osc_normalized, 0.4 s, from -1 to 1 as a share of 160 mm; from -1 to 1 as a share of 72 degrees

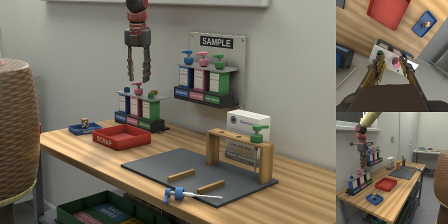R 672 374 211, 4 4 -100, -70 71 0, 46. Base. Camera -69 -1326 517, 44 87 -23, 89 -45 1

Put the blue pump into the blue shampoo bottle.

[-0.215, -0.533, -0.111, 0.058, -0.057, -0.145, 0.30, 0.000, 0.000, 0.000]
